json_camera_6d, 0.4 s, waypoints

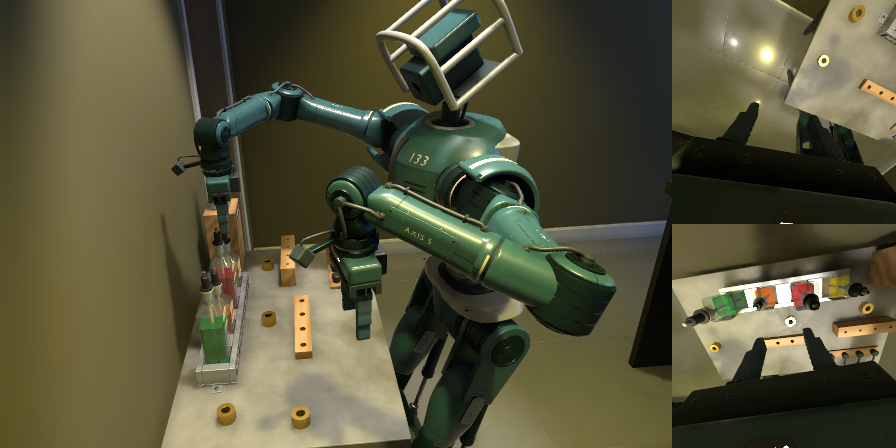R -253 -3 1203, 3 90 43, -17 -42 89, 52. L 31 143 820, 3 90 44, -25 -42 87, 68. Base. Camera 821, -3 -89 -45
{"right": {"position": [-0.253, -0.003, 1.203], "rotation": [-0.985, 0.100, -0.138, -0.168, -0.424, 0.890], "gripper": 0.052}, "left": {"position": [0.031, 0.143, 0.820], "rotation": [-0.968, 0.136, -0.210, -0.248, -0.425, 0.871], "gripper": 0.068}, "base": [0.000, 0.000, 0.000]}

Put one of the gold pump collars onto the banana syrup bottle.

{"right": {"position": [-0.234, 0.005, 1.352], "rotation": [-0.964, 0.146, -0.223, -0.264, -0.419, 0.869], "gripper": 0.052}, "left": {"position": [0.031, 0.143, 0.820], "rotation": [-0.968, 0.136, -0.210, -0.248, -0.423, 0.871], "gripper": 0.068}, "base": [0.000, 0.000, 0.000]}
